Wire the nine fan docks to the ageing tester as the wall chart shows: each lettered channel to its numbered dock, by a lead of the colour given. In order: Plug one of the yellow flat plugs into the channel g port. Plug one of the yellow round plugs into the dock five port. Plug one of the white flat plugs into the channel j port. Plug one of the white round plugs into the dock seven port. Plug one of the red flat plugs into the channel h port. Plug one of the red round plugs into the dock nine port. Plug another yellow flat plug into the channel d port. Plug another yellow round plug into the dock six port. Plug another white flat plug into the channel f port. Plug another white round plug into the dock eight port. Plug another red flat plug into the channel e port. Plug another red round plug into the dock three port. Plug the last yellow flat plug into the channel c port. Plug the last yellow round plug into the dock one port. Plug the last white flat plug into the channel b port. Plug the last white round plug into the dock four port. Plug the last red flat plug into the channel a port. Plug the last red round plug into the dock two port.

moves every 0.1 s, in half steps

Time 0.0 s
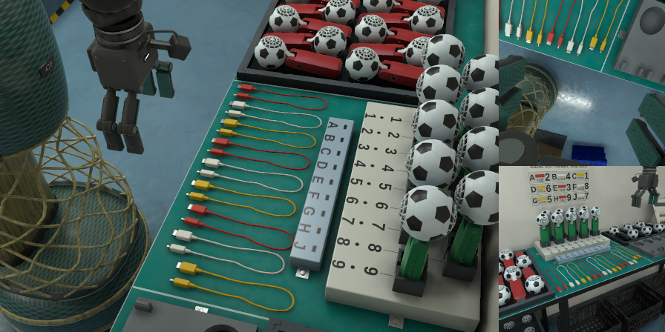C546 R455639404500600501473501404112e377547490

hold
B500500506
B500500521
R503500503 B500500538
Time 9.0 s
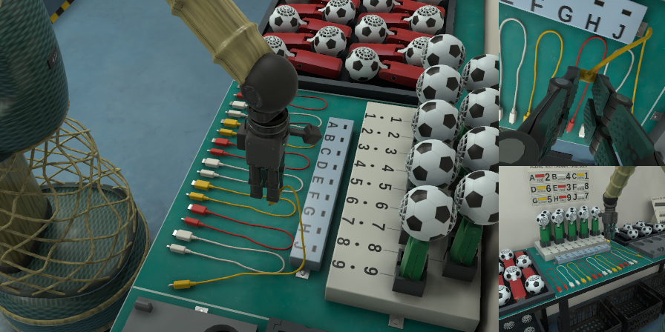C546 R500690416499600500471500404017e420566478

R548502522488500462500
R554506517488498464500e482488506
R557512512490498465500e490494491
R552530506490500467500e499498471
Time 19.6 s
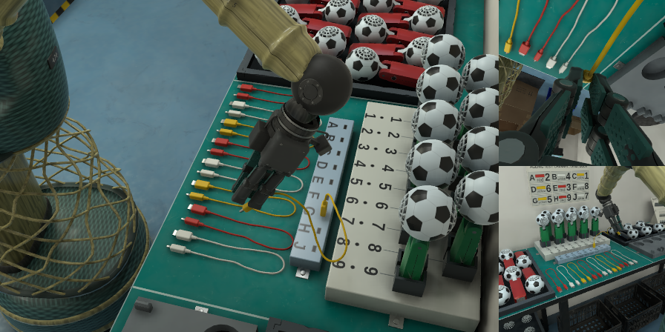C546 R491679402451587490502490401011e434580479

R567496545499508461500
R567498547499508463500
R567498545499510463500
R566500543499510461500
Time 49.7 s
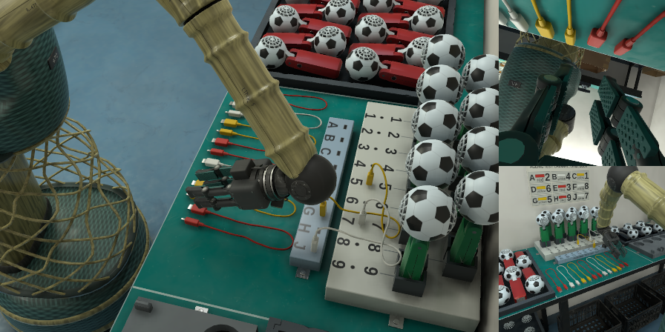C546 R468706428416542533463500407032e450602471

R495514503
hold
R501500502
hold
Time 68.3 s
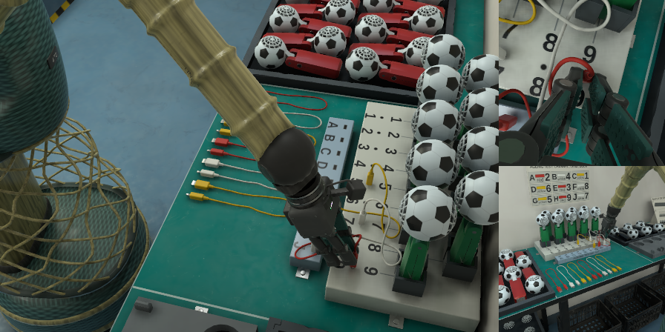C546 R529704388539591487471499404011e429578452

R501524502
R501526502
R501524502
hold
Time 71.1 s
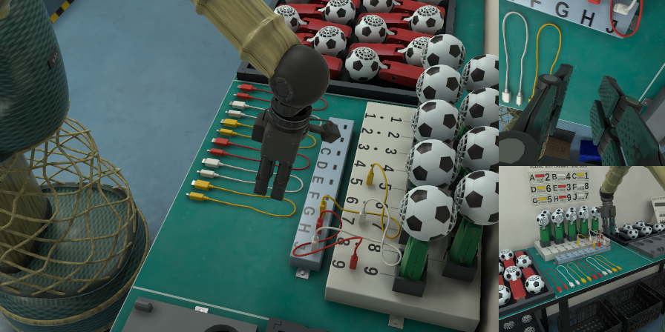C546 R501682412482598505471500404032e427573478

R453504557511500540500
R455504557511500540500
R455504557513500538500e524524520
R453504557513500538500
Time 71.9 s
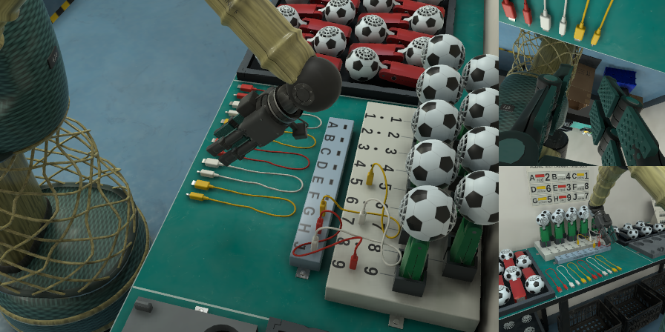C546 R479685438431570520471500404032e435581486

R459554544513500538500
R467572533512500536500
R477578519509500531500
R482570508508500525500
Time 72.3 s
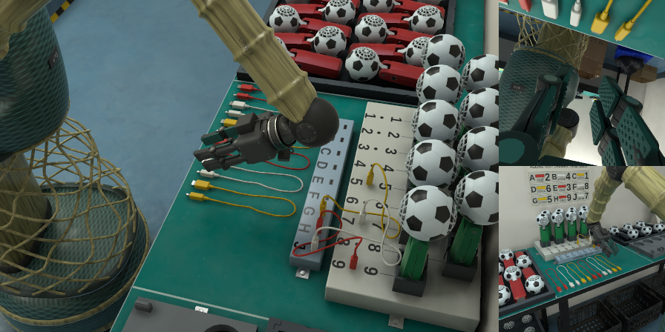C546 R472699445416548525472500404032e444592482

R483558502505500515500
R487540503502500507500
hold
R500502502
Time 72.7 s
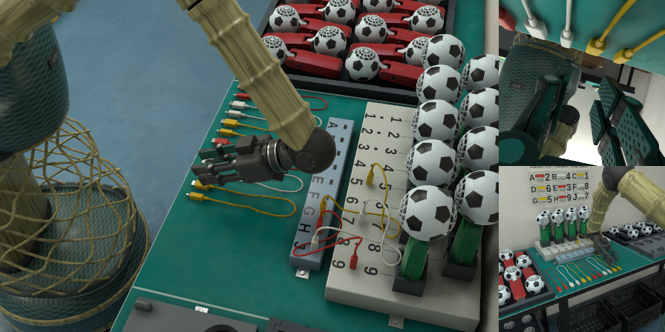C546 R469708446412540526472500404032e448599479

hold
R500500500
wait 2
R498498500
hold
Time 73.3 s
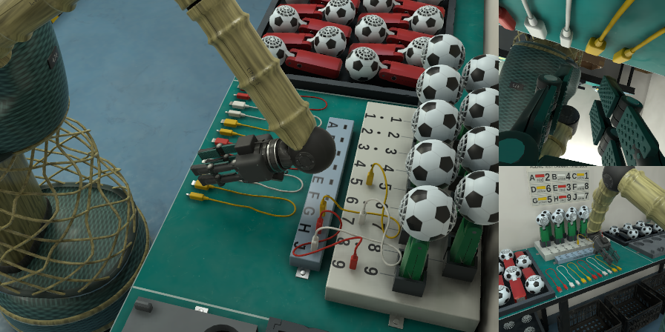C546 R469708445412541526472500404032e448599479

hold
hold
R498522500500500500492
R498542500e517528498
R498544500e516530500
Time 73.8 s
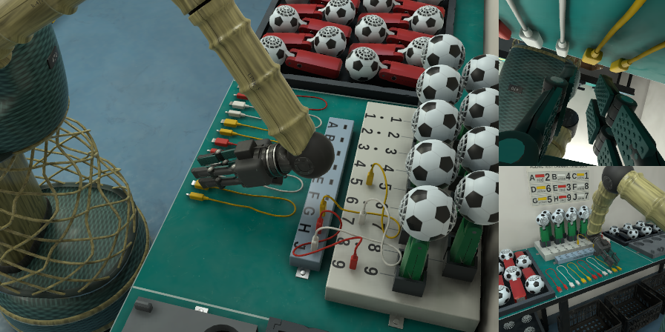C546 R468712445412541526472500404024e450602479

R498532500
R498516501
hold
hold
R500502502500500500490
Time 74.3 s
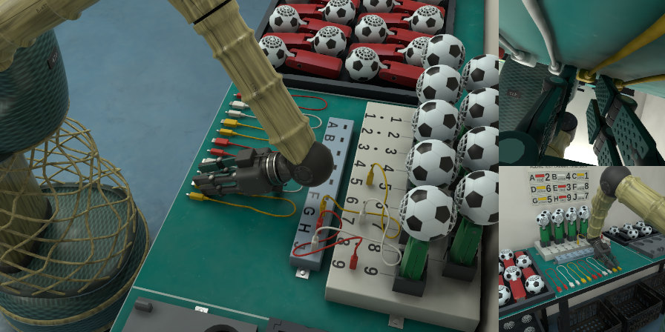C546 R468716445412541526472500404024e451605479

R500502502500500500490
R500502502500500500490
R500502500500500500482
hold
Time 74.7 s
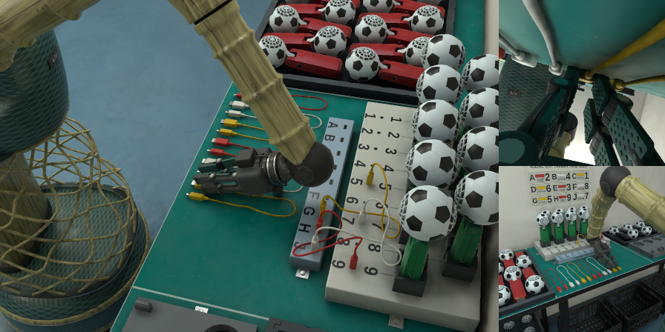C546 R468716445412540526472500404017e452605479

hold
hold
hold
R507474498499500494500
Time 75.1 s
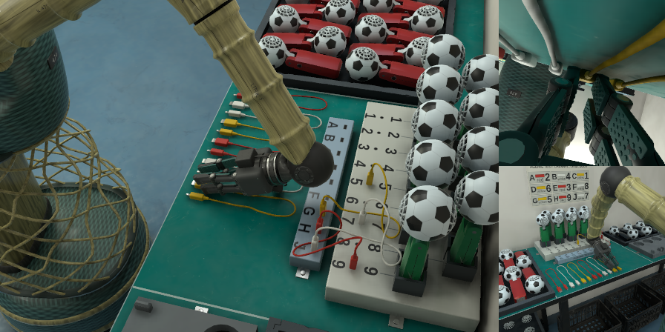C546 R468716445412540526472500404017e452605479

R514446495497500489500
R517426496493500478500
R523420499491500469500e450422529
R533426500490500467500
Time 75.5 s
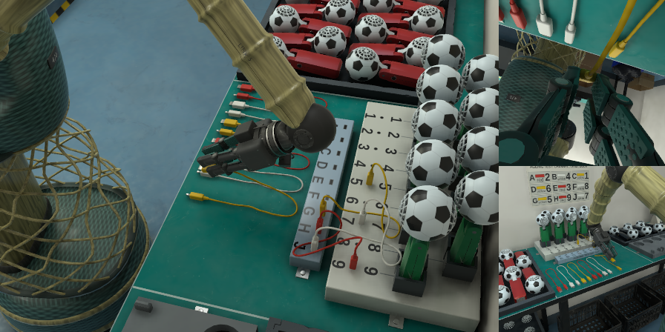C546 R473700444422558523472500404017e443591482

R539440501488500466500
R545456502490500465500
R548468505490500465500
R549478510488500464500
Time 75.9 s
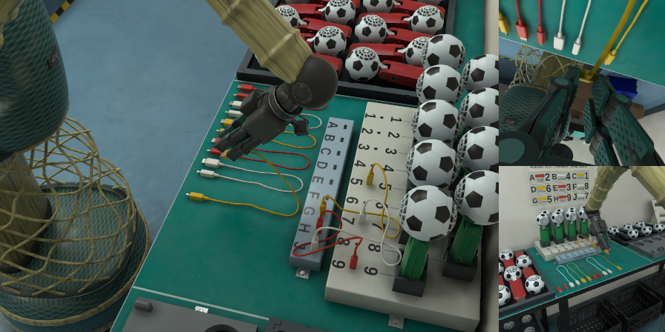C546 R484691445440578518472500404017e434580487

R547488509488500464500
R545492509490500465500e462462503
R545494509490500463500e458460494
R545494511488500462500e463466510
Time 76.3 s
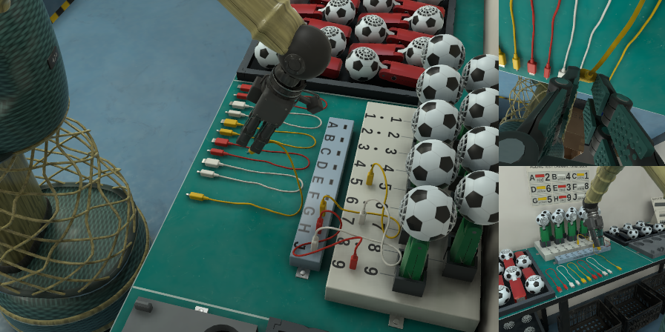C546 R494690447463592511472500404017e426573489

R544496513488500464500e468474523
R544496513488500464500e471478526
R545500511490500463500
R544500506490500463500e468472496
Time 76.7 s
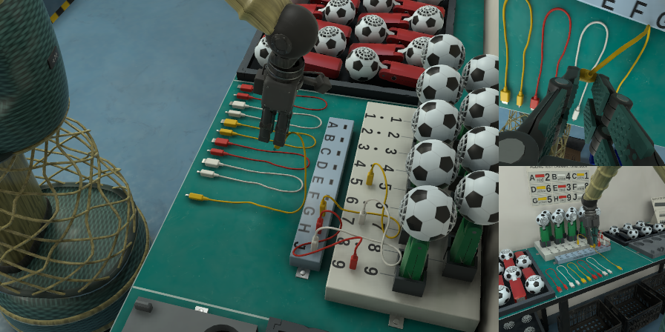C546 R503689450486599504472500404017e420568494

R546502505488500462500e470474489
R550502506488500462500
R552504506488500464500
R555506503488500464500
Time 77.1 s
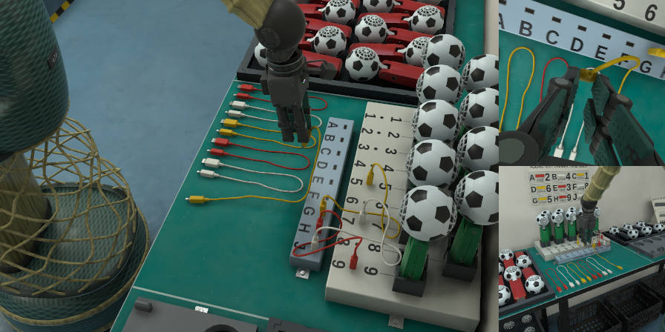C546 R514690451513599496471500404017e415564494

R556512497490500465500
R551532494491500467500
R542550496492500471500
R530556497494498482500
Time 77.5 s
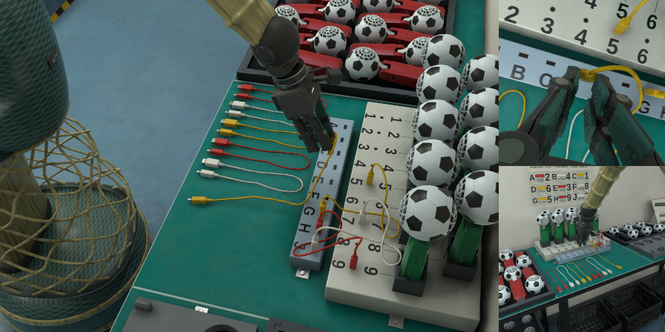C546 R526697450537592489471500404017e418566491

R516548500
R506528499
R499510498
hold
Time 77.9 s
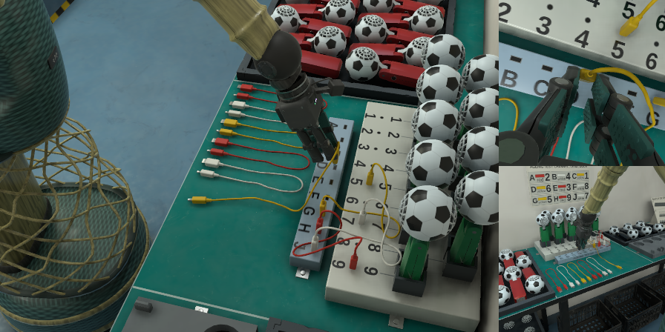C546 R527702449539592489472500404017e422568489

hold
hold
hold
R500502502
R501502502
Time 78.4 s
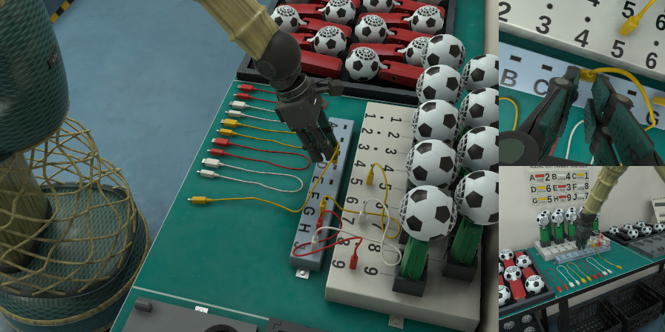C546 R527703449539592489472500404017e422568489

hold
hold
hold
R501504506
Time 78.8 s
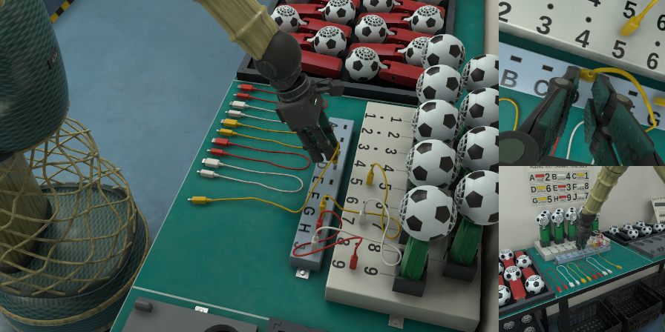C546 R528703450539592489472500404017e422569489

R502510511
R502512509
R501510504
R500510502500500498500
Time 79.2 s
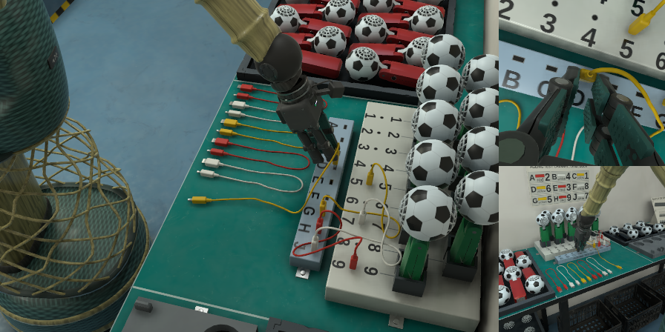C546 R528705451539591489472500404017e423570489

R500510500
R500510500
R500512502
R500514502
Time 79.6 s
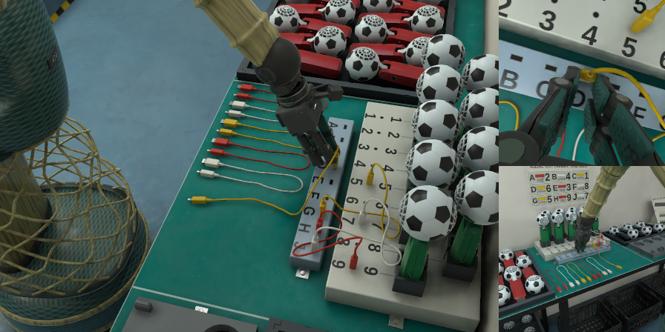C546 R528707451539591489472500404017e424570488

R500518502
R501522502
R501524502
hold
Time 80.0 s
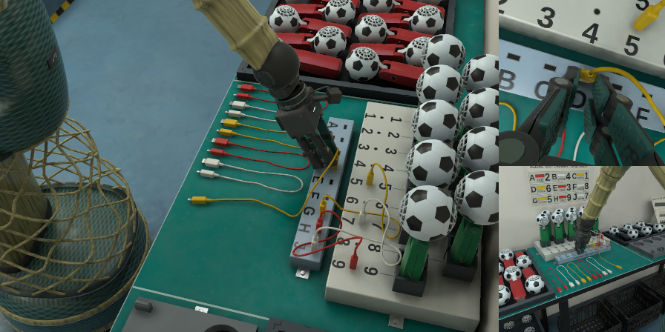C546 R528709451541591488471500404017e425571488

hold
R500508502
R500502502
R500498502
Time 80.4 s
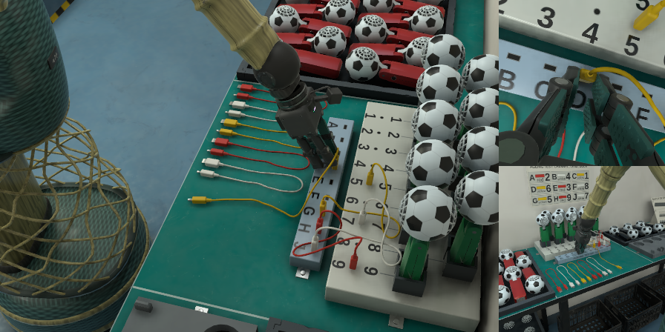C546 R528709451540591488471500404017e425571488

R500494502
hold
hold
R498494501500500500510
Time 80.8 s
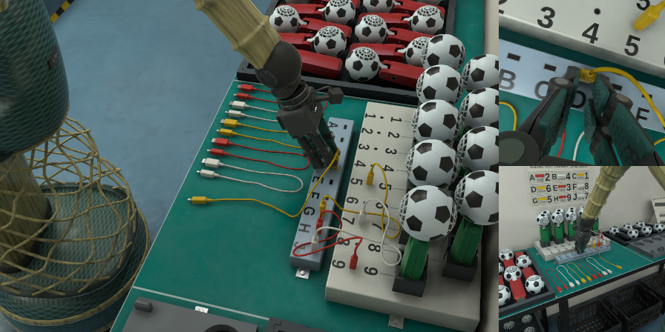C546 R528709451539591488471500404017e425571488

hold
hold
R500500500
R496488501
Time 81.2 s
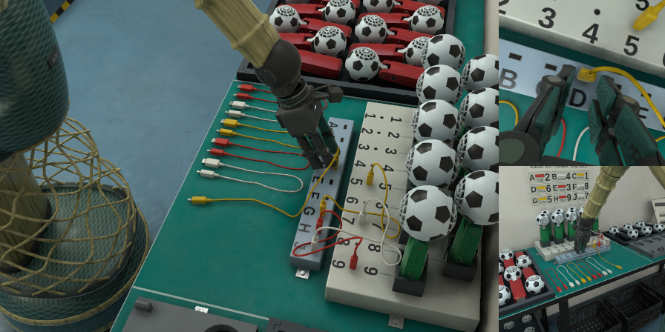C546 R528708451539591489471500404027e424571488

R485462505500500502500
R471438508502498511505
R465426508505496524500e468478540
R461432501506496534500e477488538
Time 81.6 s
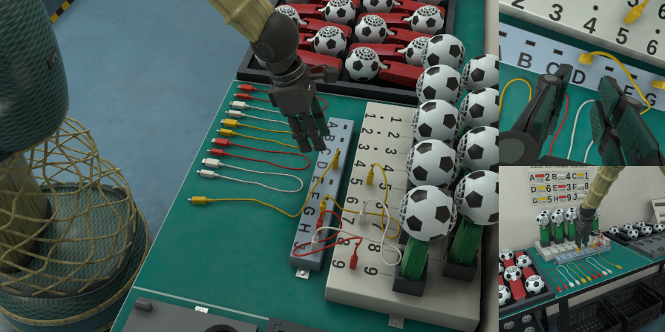C546 R521694452528596491473499404032e418566494

R454446495506496536500e485492519
R447462489506496536500
R444478485505496538500
R446492483505496538500
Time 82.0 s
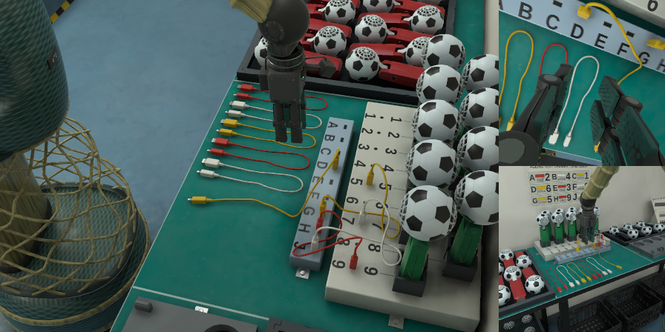C546 R510687450502600495477496403032e416564495

R448500484507496539500
R449502482507494539500
R449502480505494538500
R451502480505496538500
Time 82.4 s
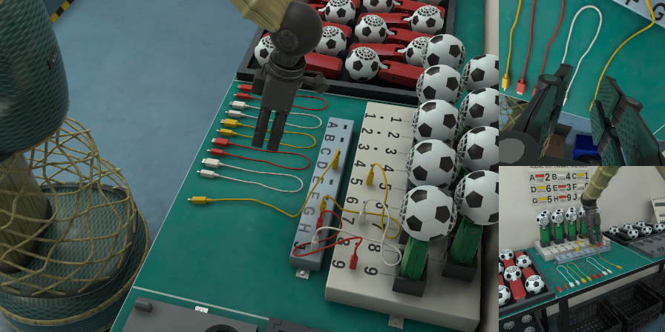C546 R499687446474597499483495402032e420567491

R453502482505496538500
R453504482507496539500
R453506481507496539500
R453506481506496536500
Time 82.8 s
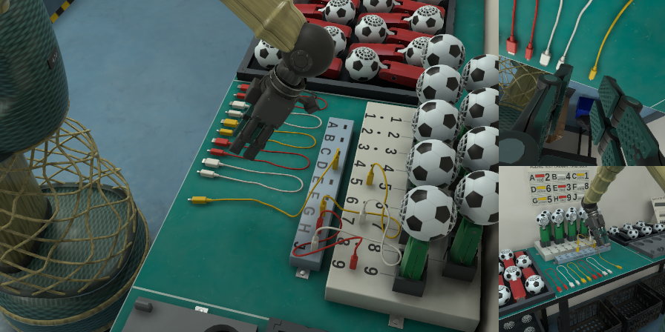C546 R488688442449586503487495401032e426572486

R453506482506496536500
R450508484505494538500e536534488
R453514482505494538500e537538490
R454524485505496538500e539544485
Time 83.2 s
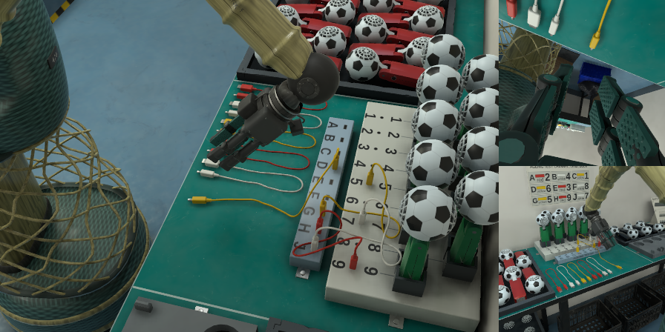C546 R478690438427569503492496400032e433578483

R456534487507496539500e543550482
R464548489508496537500e549558485
R470558495506494534500e553568486
R478560499503496530500
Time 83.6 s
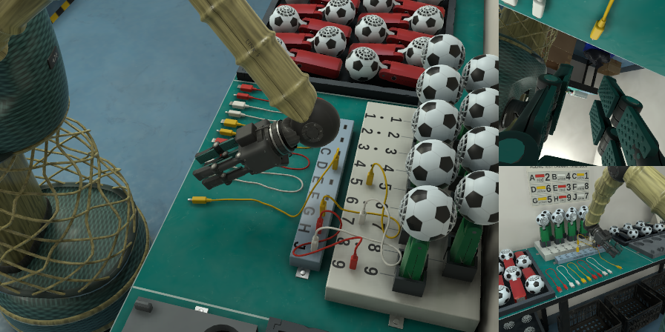C546 R471700436413549503496499400032e443591480

R482552500502498519500
R485536501502498511500
hold
R498502501
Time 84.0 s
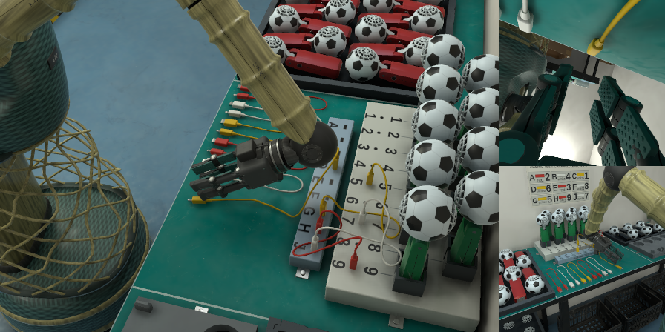C546 R468708436408540503497500400032e448598479

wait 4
R500498500
hold
hold
R499500498
